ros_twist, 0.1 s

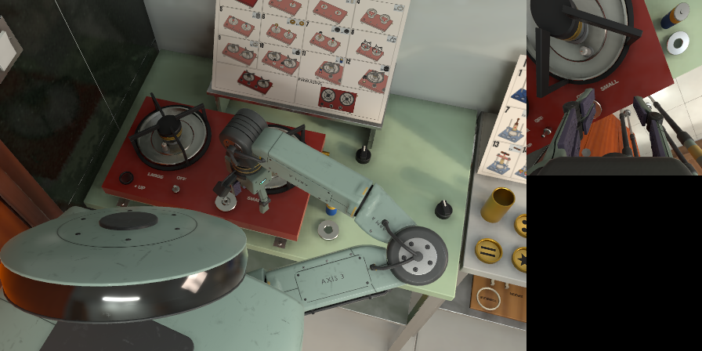R 495 54 877, 0 1 -100, -38 -93 -1, 62. Base. Camera 32 -237 1918, 43 24 -87, 41 -91 -5

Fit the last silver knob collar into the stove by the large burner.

twist: {linear: {x: 0.045, y: -0.221, z: 0.010}, angular: {x: 0.00, y: 0.08, z: 0.64}}
gripper: {position: 0.062}
cmd_vel: {linear: {x: 0.000, y: 0.000}, angular: {z: 0.00}}
